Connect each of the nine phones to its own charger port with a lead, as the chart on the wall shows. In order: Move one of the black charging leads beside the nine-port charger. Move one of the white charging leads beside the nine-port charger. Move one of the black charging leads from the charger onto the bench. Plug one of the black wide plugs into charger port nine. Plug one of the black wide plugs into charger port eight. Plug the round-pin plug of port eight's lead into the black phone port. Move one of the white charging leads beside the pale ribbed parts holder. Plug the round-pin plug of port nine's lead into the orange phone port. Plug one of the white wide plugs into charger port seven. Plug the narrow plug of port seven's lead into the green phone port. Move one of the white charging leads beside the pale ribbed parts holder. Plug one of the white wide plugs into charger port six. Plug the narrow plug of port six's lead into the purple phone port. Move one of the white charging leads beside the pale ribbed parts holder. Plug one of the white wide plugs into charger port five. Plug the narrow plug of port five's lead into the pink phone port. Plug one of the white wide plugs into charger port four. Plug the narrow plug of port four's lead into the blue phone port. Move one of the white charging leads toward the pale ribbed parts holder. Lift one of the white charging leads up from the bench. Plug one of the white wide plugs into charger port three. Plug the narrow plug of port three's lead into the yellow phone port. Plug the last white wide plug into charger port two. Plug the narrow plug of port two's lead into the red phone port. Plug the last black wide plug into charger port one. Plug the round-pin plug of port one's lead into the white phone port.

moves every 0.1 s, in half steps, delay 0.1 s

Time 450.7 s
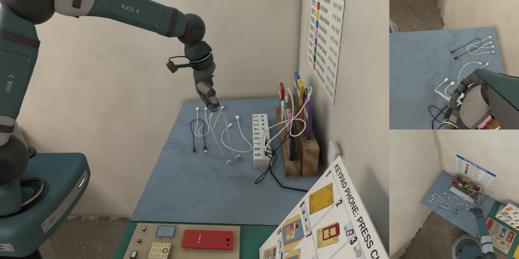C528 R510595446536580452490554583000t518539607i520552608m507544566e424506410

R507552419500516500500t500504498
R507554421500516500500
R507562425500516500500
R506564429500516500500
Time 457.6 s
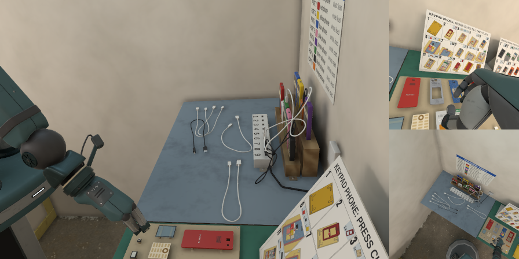C528 R458616367524594524570500429010t518529606i517565608m506544574e374499391

R500500500 B456503430
B460503436
R500500500 B466502445
B472502456
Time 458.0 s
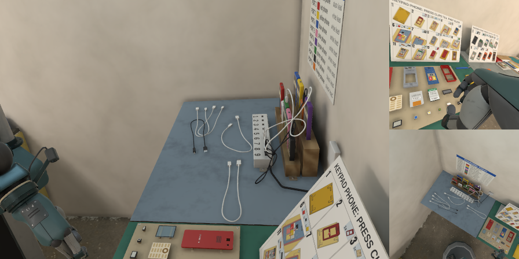C528 R434616355529594519554500416010t518529606i517565608m506544574e356499396

B480501469
B488501482
R502502501 B496501495
B500501504
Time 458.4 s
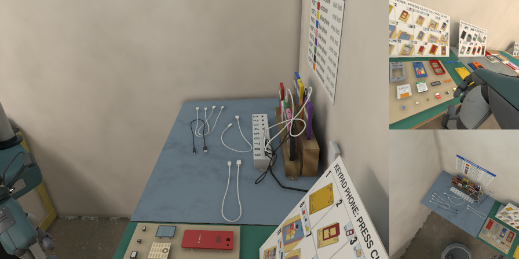C528 R424616353530594517548500412010t518529606i517565608m506544574e348499400

B501501512
B500501520
R499498502 B500501529
B500501537
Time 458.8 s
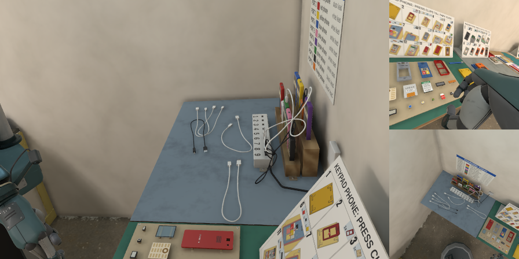C528 R426616357529594518552500414010t518529606i517565608m506544574e348499401

R502500501 B500501544
B500501551
B500501558
B500501563
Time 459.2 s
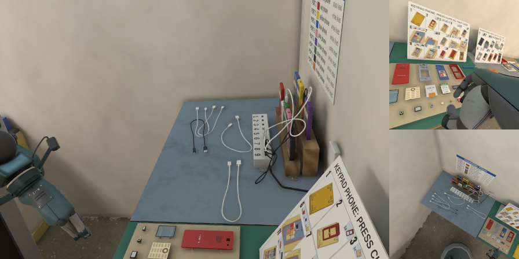C528 R434616372527594522563500422010t518529606i517565608m506544574e351499404

B500501568
B500501574
R499500502 B500501578
B499501581
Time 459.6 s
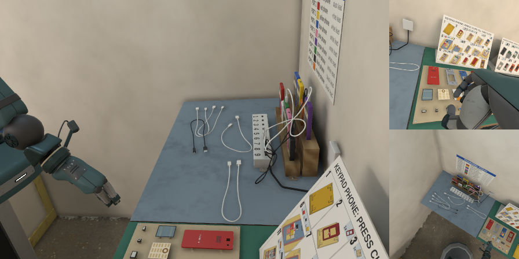C528 R442616391522594526575500434010t518529606i517565608m506544574e354499410

B499501584
B499501587
B500501589
R502500501 B499501589
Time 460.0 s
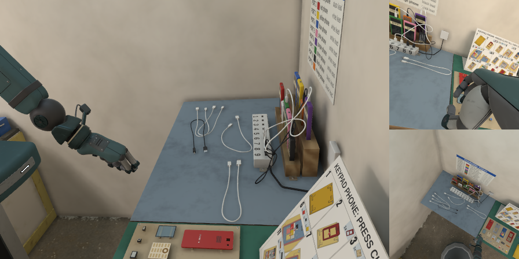C528 R446616424515594531590500456010t518529606i517565608m506544574e356499417

B499501588
B499501587
B499501586
R500500500500500500500 B499501584
